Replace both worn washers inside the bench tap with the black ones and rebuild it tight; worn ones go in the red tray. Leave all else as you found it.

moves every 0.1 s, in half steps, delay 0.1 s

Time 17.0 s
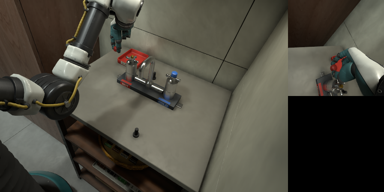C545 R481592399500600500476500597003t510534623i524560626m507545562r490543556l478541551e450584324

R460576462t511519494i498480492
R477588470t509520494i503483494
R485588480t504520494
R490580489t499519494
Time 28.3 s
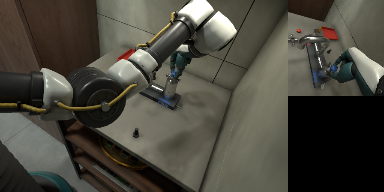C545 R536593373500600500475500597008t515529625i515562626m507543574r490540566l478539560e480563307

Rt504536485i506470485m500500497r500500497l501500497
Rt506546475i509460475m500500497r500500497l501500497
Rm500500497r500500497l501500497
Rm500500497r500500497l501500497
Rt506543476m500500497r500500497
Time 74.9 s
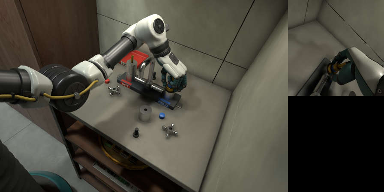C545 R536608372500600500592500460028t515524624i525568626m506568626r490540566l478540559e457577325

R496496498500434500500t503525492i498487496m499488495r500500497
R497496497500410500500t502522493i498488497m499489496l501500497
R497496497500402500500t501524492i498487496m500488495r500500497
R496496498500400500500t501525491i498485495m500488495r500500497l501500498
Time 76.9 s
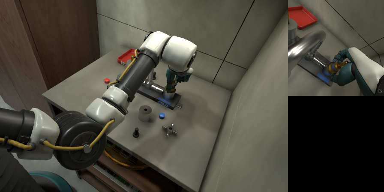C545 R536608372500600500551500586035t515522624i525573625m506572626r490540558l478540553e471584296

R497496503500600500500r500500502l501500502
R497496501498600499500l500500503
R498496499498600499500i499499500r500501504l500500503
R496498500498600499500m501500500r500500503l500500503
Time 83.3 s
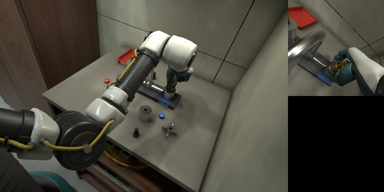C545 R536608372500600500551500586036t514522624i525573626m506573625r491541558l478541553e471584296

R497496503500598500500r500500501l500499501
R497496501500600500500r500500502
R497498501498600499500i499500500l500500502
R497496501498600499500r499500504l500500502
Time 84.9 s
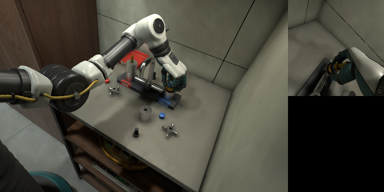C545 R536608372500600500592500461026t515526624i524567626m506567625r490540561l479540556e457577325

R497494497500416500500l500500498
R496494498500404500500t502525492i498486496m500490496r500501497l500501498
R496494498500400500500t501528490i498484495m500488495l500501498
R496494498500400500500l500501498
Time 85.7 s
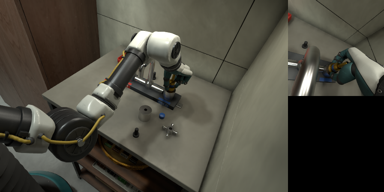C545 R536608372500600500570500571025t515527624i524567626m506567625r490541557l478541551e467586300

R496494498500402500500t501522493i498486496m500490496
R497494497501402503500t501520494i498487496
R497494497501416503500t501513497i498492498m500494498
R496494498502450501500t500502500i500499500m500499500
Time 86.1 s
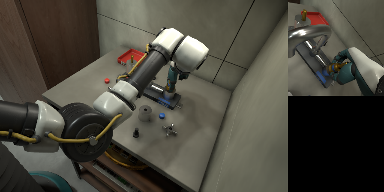C545 R536608372500600499509500600025t514527624i525567626m506567625r490543556l478542551e476576299

R495494498500492500500t500498500i500502500m500501500
R495496496500542500500t500497500i500504500m500504500
R495496496500578500500t501495500i500505500m500505500r500499501l500499501
R495496498500594500500t501496500m500505500r500499502l500500503
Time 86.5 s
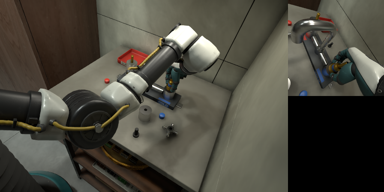C545 R536608372500600500499500600030t514524625i525570626m506570626r490543556l478542551e477574300

R496496500500598500500t501498500i499502500m501503500r500498506l501498505
R497496503500598500500i499500500m501500500r500499504l500499503
R497496503500598500500t500501500m501498500l501498504
R497496503500600500500i500498500m500498500r500500502
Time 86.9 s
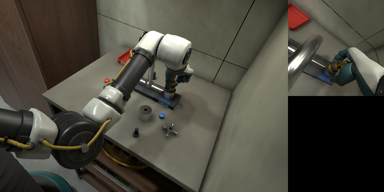C545 R536608372500600500562500579038t515521625i524574626m506574626r490541561l478540555e469585298

R497498501500600500500l501499503
R497496501498598499500r500500502
R497496501498600499500r500500502l500500502
R496496500498600499500r500500502
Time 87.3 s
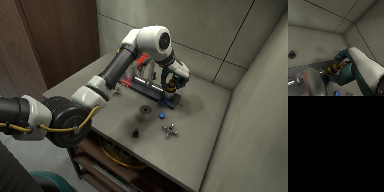C545 R536608372500600501598500520035t515522625i524572626m506572626r490541563l479539559e460587311

R496496500498588499500t500505500i500493500m500495500r500500502
R496496500498556499500
R496496500498524499500t500505500i500494499m500494500
Rt501507498i499494498m500497498l501500499
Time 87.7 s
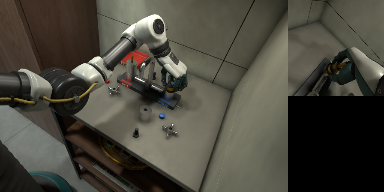C545 R536608372501600500593499463029t515524625i524568626m506569626r490540565l478539560e457578324

R496496498499488502500t502517495i498489497m500493497r500500498l501500497
R496496498499454502500t503527491i497484495m499489495r500500497
R496494498500420500500t503528491i498483495m499488496l501500497
R496494498500404500500t502524492i498485495m500490496r500500497l501500497
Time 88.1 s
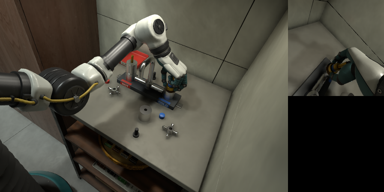C545 R536608372500600500596500473026t515526624i524567626m506567625r490540564l479539558e457580322

R497494497500400500500t502526491i498483495m500489496r500500497
R496494498502402501500l500500498
R496494498502400501500r500501497l500500498
R496494498502400501500l500501498
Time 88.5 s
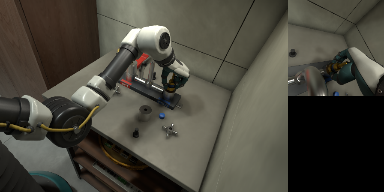C545 R536608372500600499592500540025t515527624i525567626m506567625r490540560l479539555e462587307

R496494498500400500500
R496494498502400501500t502523492m500489496r500501498l500501498
R496494498502402501500
R496496498502404501500t503522493i497484495m500490496l500501499
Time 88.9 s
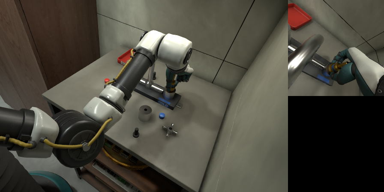C545 R536608372500600499544500590025t514527624i525567626m506567625r490541558l479540552e472583297

R496496498499414502500t502516496i498489497m500493498
R496494498501442503500t501505499i499497499m500498499
R495494498502482501500t500499500i500501500m500501500r500500501l500499501
R495496496500532500500t500498500i500504500m500504500
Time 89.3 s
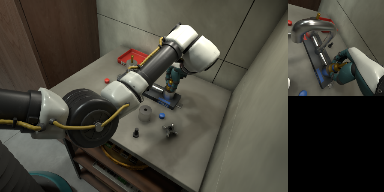C545 R536608372500600500489500599026t514526624i525567626m506567625r490542557l478541551e478572302

R495496496500570500500t500496500i500505500m500505500
R495496498500590500500
R496496500500596500500i500502500
R497496503500604500500
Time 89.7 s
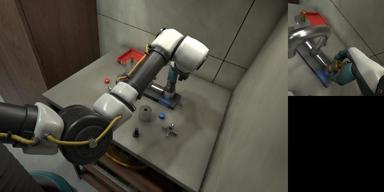C545 R536608372500600500527500596035t514522624i525573626m506573625r490542558l478540552e474580296

R497496503500610500500i500501500m500499500r500499501l501500501
R497496503500614500500i499500500r500500503l500500503
R497496501498618499500t501500500r500500504
R497496501498618499500i499499499m501500500r500499503
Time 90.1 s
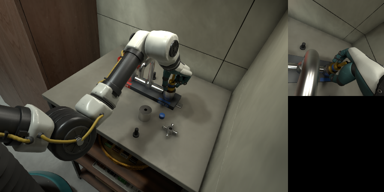C545 R536608372499600501586500551036t514522624i525574626m506572625r490541559l478540553e464587304

R497496501498616499500r500500502l500500502
R496496500498604499500t500505500i500494500m501495500r500499504l501499504
R496496500498568499500i500496500m500495500l501499504
R496496498498530499500i500495500m500495500
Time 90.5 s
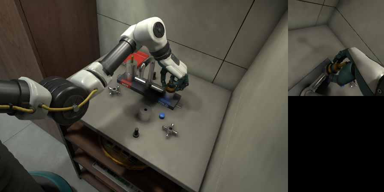C545 R536608372500600501596500474034t515522624i524571625m507571625r490541563l478539557e458580322

Rt500501500i500499500m500499500
Rt501512497i499494499m500495498r500500499l500500499
Rt503522493i498489497m499490496r500500497l501500497
Rt503528490i498486496m499487495
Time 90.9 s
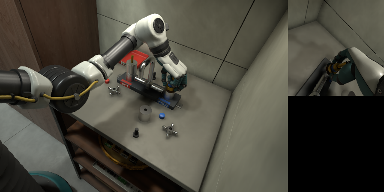C545 R536608372500600500592500461028t515525624i524568626m507568625r491540565l479539559e457577325

Rr500500497l501501497
R498494499500474500500t503527491i498485495m500487495r500500497l500500497
R499494497500434500500
R499494497500402500500r499500497l500500498
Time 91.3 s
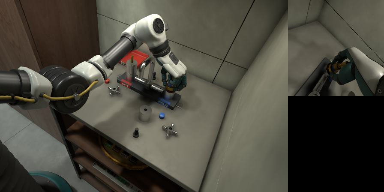C545 R536608372500600500594500467025t515527624i524568625m506567625r491540561l479539555e457579324

R497494497500388500500
R496494498500382500500i498485496r500501497l500501498
R496494498500380500500
R496494498502384501500
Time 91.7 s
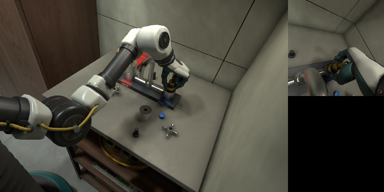C545 R536608372500600499592500539025t516527624i524568625m506567625r490540558l479540553e462587307

R496496498502392501500t501527490r499501499l500501499
R496496498502394501500
R496494498502400501500
R496494498501406503500t502526491r500502499l500501499
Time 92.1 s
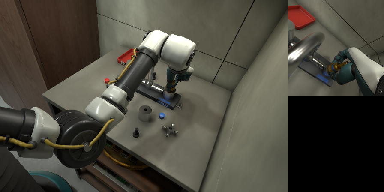C545 R536608372501600500537500593025t515527624i524568625m506567625r490541557l478541552e473582296

R496494498499426502500t501514496i499492498m500493498r500501500
R496494498502458501500t501500500i499500500m500499500r500499500l500499500
R495496498500504500500t501498500i500502500m500502500l500499501
R495496496500550500500t501497500i500505500m500504500
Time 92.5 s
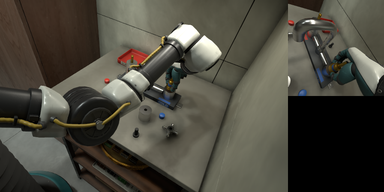C545 R536608372500600500487500599027t514526624i524568626m506568625r490542556l478541551e478571303

R495496498500580500500t500497500m500504500
R496496498500592500500
R495496502500600500500
R497498503500606500500t500498500i500499500r500500501
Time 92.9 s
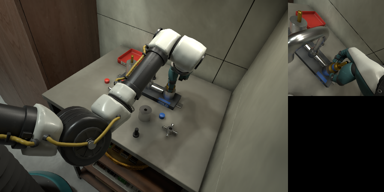C545 R536608372500600500533500594035t515523624i524573626m506572626r490541557l478541552e474581296

R497498503501612498500t500499500m500499500r500500502l501500501
R497496501498616499500
R496496500498618499500r500500504l501499505
R496496500498616499500
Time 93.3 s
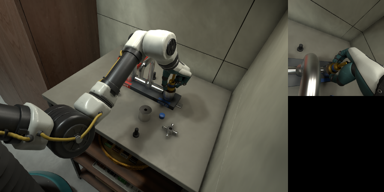C545 R536608372500600501590500544036t515521624i524572626m506572625r490541558l478541552e463587305

R497496501498614499500m500501500l500499503
R497494501498590499500t500505500i500494500m500495500r500499505l500499504
R496494500498550499500
R496496498498518499500i500494500m500495500
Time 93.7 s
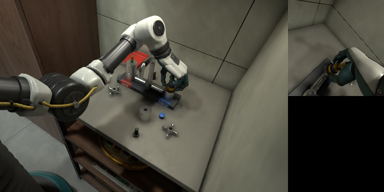C545 R536608372500600501595500470034t515522624i524571626m506571626r490540563l478539557e458579323

Rt501505499i499497499m500498499
R496496498499480502500t502516496i499493498m500494497r500501498l501501498
R496496498499442502500t503526492i498488496m500489495r500500497
R497496497500414500500t503527491i498486496m500488495r500500497l501501497
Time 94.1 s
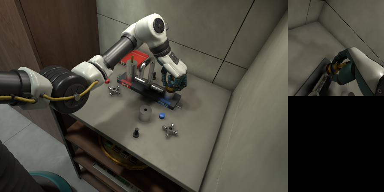C545 R536608372500600500594500467028t515525624i524568626m506568625r490540565l478539559e457578324

R497496497501402498500t502527491i498484495m499487495r500500497l501500497
R496496498500400500500r500500497
R496494498500400500500r500500497l500500498
R496494498502400501500r500500497l500500498
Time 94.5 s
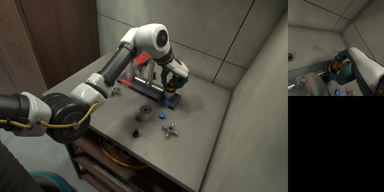C545 R536608372500600500595500530026t515527624i524568625m506567625r490540561l479539556e461587309

R496496498502402501500
R496496498502402501500r500501497l500501498
R496496498499400502500
R496494498499402502500
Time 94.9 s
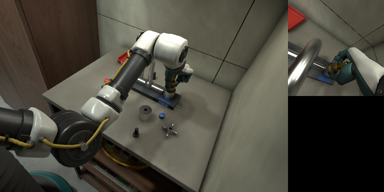C545 R536608372501600500554500584026t514527624i524568625m506567625r490540558l479540553e470584297

R497494497501406503500r500501499l500501499
R496494498502422501500
R496490498502454501500
R496486498r499501499l500501499
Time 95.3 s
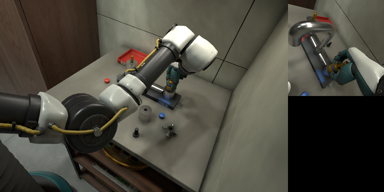C545 R536608372500600500492500600026t514527624i524567625m505567625r490541557l478541552e478573301

Rt503525492i498485496m500488496
Rt503519494i498489497m500491497r500502499
hold
Rr500501500
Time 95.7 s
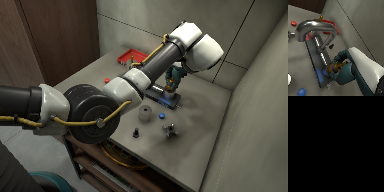C545 R536607372500600500485500599026t514526624i524567626m506567625r490543556l478542551e478570303

hold
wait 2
R494494499
hold
R496496500
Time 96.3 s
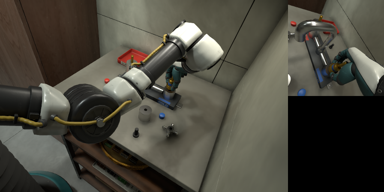C545 R536606372500600500485500599026t515526624i524567626m506567625r490543556l478542551e478570303

Rt501519495
hold
hold
hold
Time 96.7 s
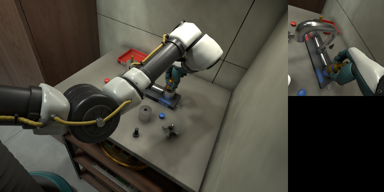C545 R536607373500600500485500599026t515526624i524567625m506567625r490543556l478542551e478570303

R496470498m500492498
R496448498t501518495i499490497m500493498
R498438495500504500500
R501448489500508500500
